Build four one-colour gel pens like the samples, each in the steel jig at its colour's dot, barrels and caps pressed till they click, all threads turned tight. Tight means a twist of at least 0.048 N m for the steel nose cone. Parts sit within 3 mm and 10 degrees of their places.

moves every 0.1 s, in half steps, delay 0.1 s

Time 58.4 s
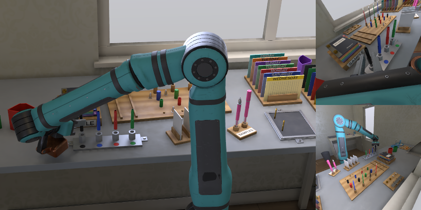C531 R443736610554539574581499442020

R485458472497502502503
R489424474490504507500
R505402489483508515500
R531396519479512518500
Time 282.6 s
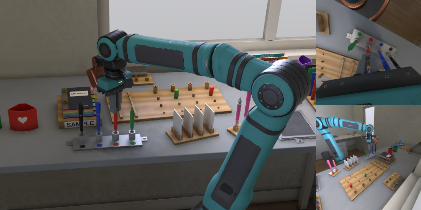C531 R471729613500600499424500435010

R501500498501642498500
R501500498501642498500
R500500498500642498500
R500500498500644498500
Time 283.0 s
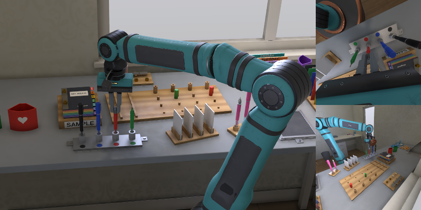C531 R471729613500600500401500512010

R499500498499644498500
R501500497499642498500
R501500499500642497500
R501500498500642497500
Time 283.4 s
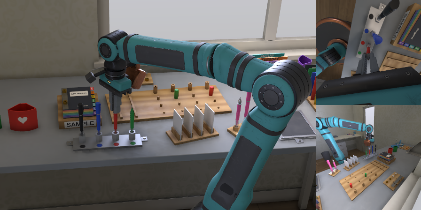C531 R471729613500600500443500582010

R501500498499642497500
R500500498500634498510
R500500498500596498500
R500498498500552500500
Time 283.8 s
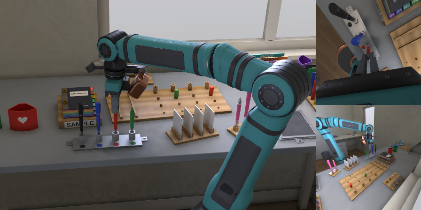C531 R471729613500600500521500598014

hold
R501498497500498500500
R501498497500454500500
R501498497500408500500
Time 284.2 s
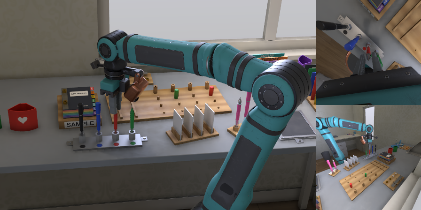C531 R471729613500600500542500591020

R499498498500376500500
R500498498500362500500
R500498498500358500500
R500498498500358502500
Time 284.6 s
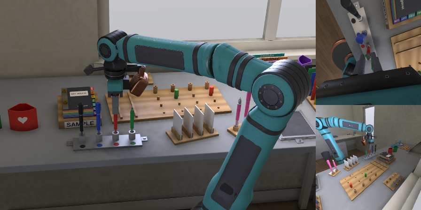C531 R471729613500600500483500598020

R501498498499358502500
R501498498499358502500
R500498497500358500500
R501500497501358502500
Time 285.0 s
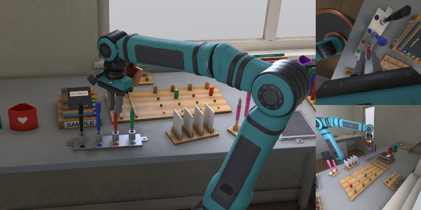C531 R471729613500600499415501553020

R499500498501358502500
R500498498500358502500
R500498498500358502500
R501498498500358500500
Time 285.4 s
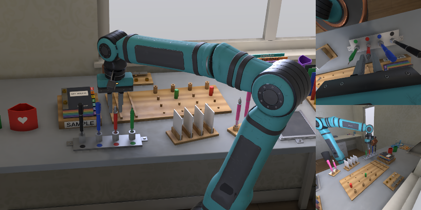C531 R471729613500600499404500473020

R501498498500358500500
R500498497499358502500
R500498497498356501500
R501498497499358503500
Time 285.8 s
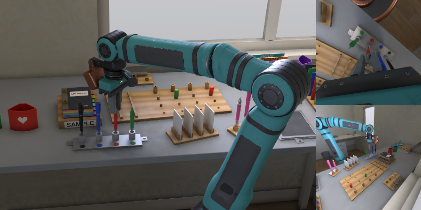C531 R471729613501600500455500411020

R501498498501358502500
R500498498500358502500
R500498498500358500500
R500498500500358500500
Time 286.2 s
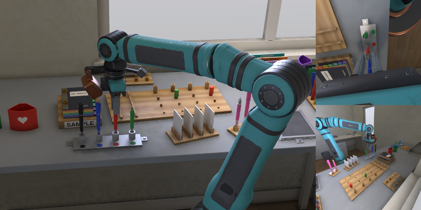C531 R471729613500600500536500407020

R500498500500358500500
R499498499499364501500
R501500497500404500500
R501500497500448500500
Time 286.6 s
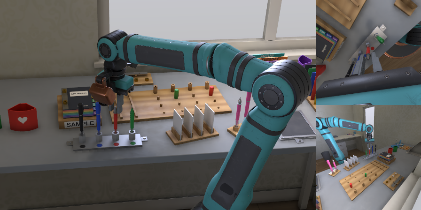C531 R471729614500600500593500463020

hold
R500498498
hold
hold
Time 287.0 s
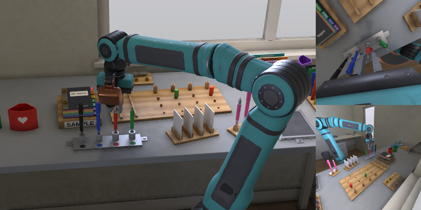C531 R471729613500600500599500485020

hold
R500498498500500500495
hold
R500498498500500500495
hold
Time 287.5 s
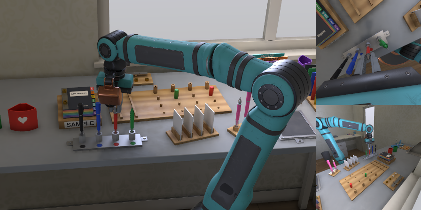C531 R471729613500600499599500485015

R500498498500500500497
hold
R500498498500508500500
R500498498500546500497
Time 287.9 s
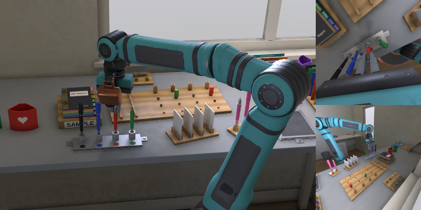C531 R471729613500600499599500485011

R502498498500590500500
R502498498502624500500
R501498497502638499500
R501498497502642499500
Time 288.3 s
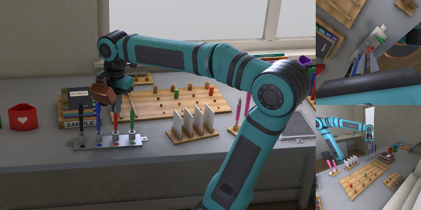C531 R471729613500600499585500447011

R500498497500642500500
R501498498500642500500
R501498498500642500500
R500498498500642498500
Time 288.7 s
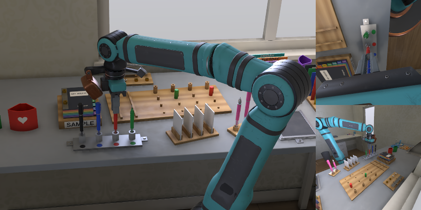C531 R471729613500600499518499402011

R500498498500642498500
R500498498500642498500
R501498497502642499500
R500498497502644499500
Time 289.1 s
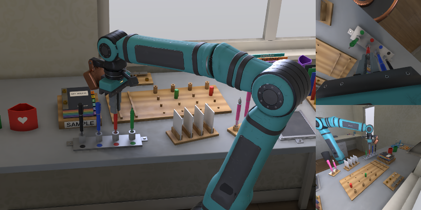C531 R471729613500600499439499420011

R500498497501644498500
R501498498501642498500
R501498498501642498500
R500498498500642498500
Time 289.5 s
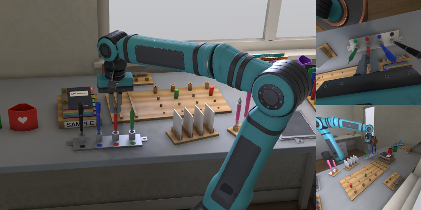C531 R471729613500600499400500492011

R500498498500642498500
R501498497499642498500
R501498497501642497500
R500498497500642497500
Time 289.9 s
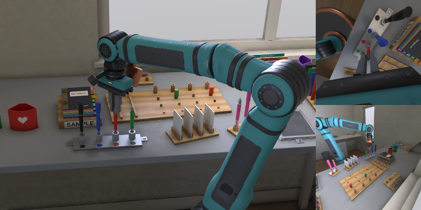C531 R471729613500600499427500568011

R500498497501644498500
R501498498500644500500
R500498498500636500500
R500498498500596500500
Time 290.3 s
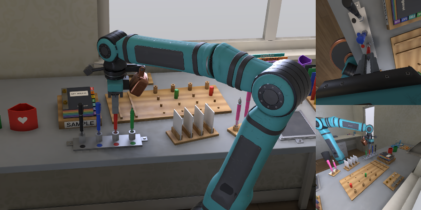C531 R471729613500600500501500600011

R500500498500552498500
hold
hold
hold
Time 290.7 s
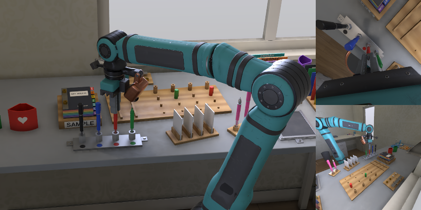C531 R471729613501600500542500591011

hold
R501498497500500500511
hold
hold
hold
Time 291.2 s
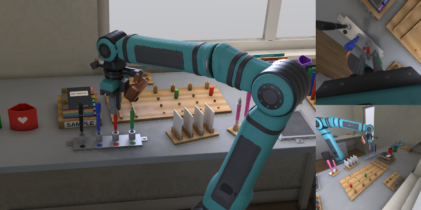C531 R471729613501600499542500591022

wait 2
R502474499
R506448504501498502507
R532432525501492502500
R561432551500486500500
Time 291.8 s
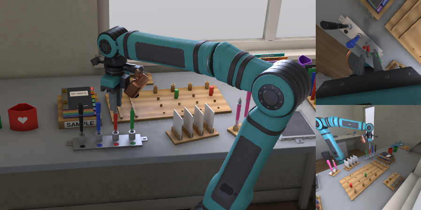C531 R471724614500600499542500591029

R588450572500480500500
R599466586500478500500
R606484590502478499500
R609494593502480499500
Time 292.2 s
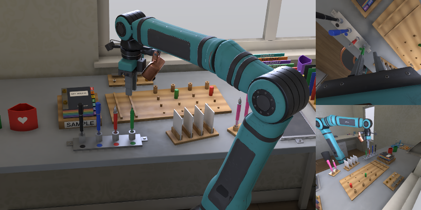C531 R485716626500600499531501595029

R611502593502480499500
R611506593502480499500
R610512594503478497500
R608514593503478497500
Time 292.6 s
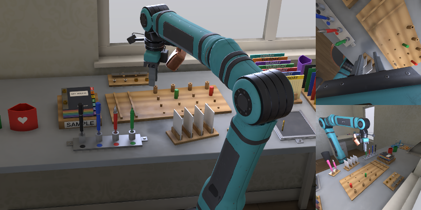C531 R504716642499600499520501598029

R609518594502478498500
R609522593502480498500
R609526592502480498500
R608528591502478498500
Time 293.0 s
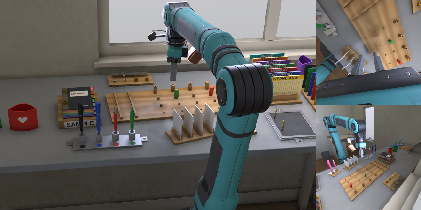C531 R522720658499600499507501600029

R609532590502478498500
R608536591502478498500
R605542589502480498500
R603548588502480500500
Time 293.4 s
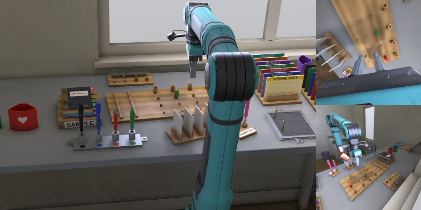C531 R539725673499600499495501600029

R599558583502478500500
R591570577502480498500
R565576555502484498500
R539572533500488498500
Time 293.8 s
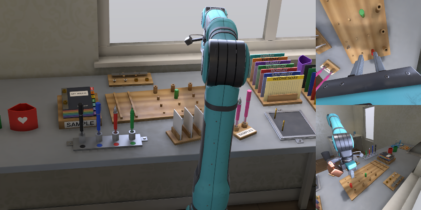C531 R555735687499600500483500599029

R516550511
R505526503
hold
hold
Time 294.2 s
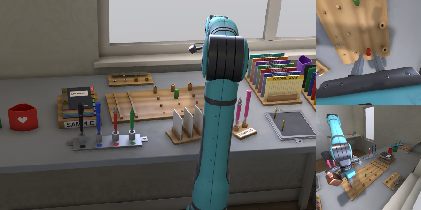C531 R559744690499600499479501598029

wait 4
R498498498
hold
hold
hold
R500520498
R500540500
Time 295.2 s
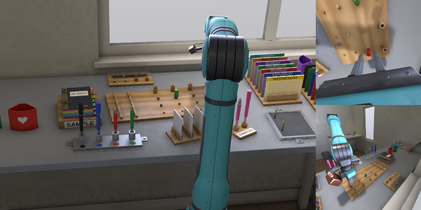C531 R559744690500600500479500598029

R500546500
R500536498
R498520498
R498512498
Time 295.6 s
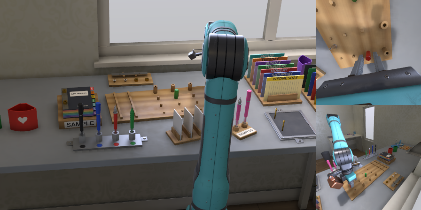C531 R559750690500600500479500598029

hold
R500502498
R500500498
R500500498502500500472
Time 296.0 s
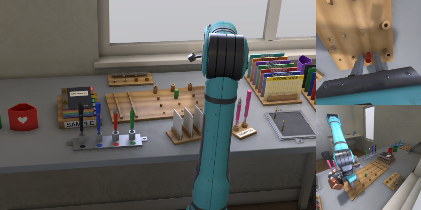C531 R558752690500600500479500598029

hold
hold
hold
hold
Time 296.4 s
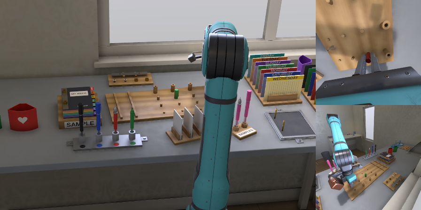C531 R558753690499600500479500598014

hold
R500472498
R497444495
R476418476
R450410455500502500500
R427414433
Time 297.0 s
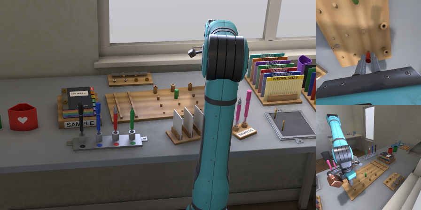C531 R558746689499600500479500598014

R410426421
R403438414498502502500
R398446409
R398450408500502502500
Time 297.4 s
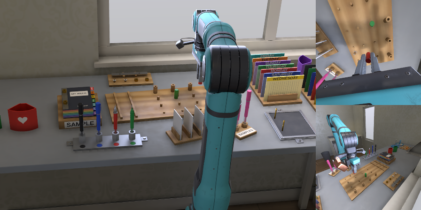C531 R544733678500600501480499598014

R396452408500502502500
R396454408
R394458406500502502500
R394460406500502502500
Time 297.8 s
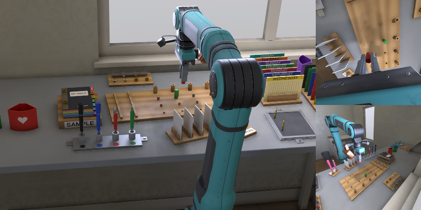C531 R527724662500600501481499598014

R394460405
R394462405498502502500
R393464405497502504500
R391468405
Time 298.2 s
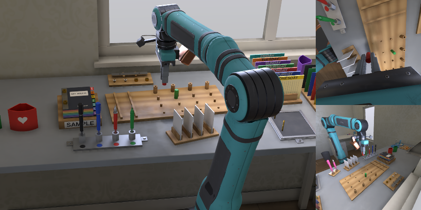C531 R509718647500600501482499598014

R391470404500502502500
R391474404500504502500
R391478402
R390486403
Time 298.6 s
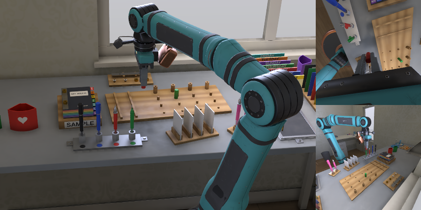C531 R491713631500600501484499599014

R395498407
R418520427498502502500
R445536451
R471534475
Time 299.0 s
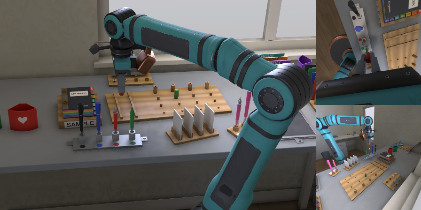C531 R474712616500600501485499599014

hold
R497506495
hold
hold
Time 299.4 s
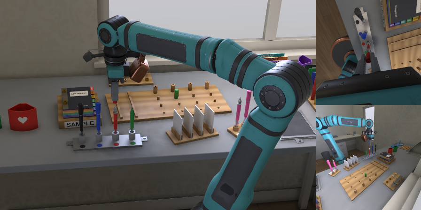C531 R470717614499600500486500599014

R500510498500500502500
R502522498
R502532498
R500534498
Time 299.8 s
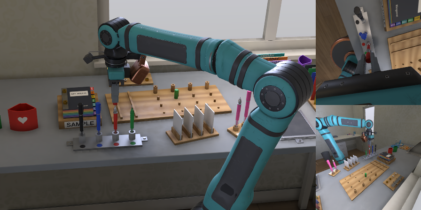C531 R471719613498600500486500599014

R500530498
R498526498
R498524498
R498522498500500498500
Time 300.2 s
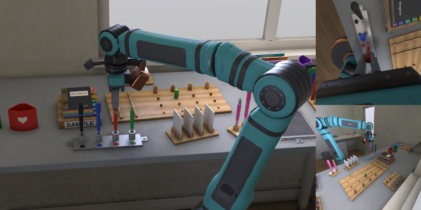C531 R470724613498600500486500599014

R500516498
R500514498
hold
hold
hold
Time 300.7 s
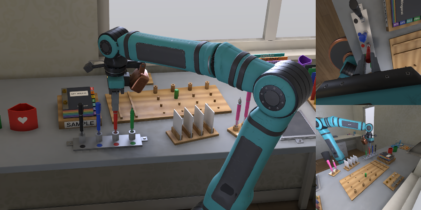C531 R471726613499600500485499599014

R498504498500500500500
R498498498
R498496498
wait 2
R500496498500500502511
hold
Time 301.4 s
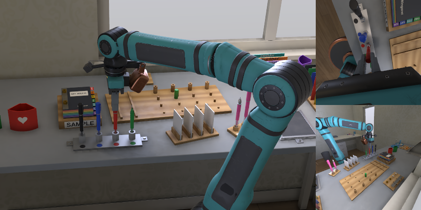C531 R470726613499600500485500599014

R500496498
hold
hold
hold
R500474498
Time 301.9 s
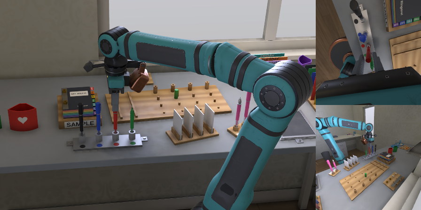C531 R470726613498600500485500599025

R506452503
R534438519500496498500
R563444538500492498500
R591462552500488500500
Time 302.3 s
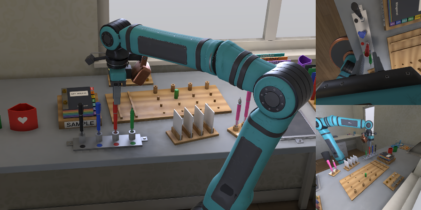C531 R473718615499600500484500599025

R607484561500488500500
R614502566500488498500
R614514569502488498500
R614520569502488498500
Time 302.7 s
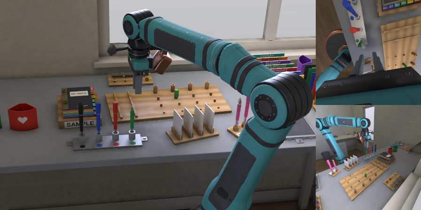C531 R490716626498600499477500597025

R615526567502488499500
R615530567501488498500
R614534567501488496500
R611538567501488496500
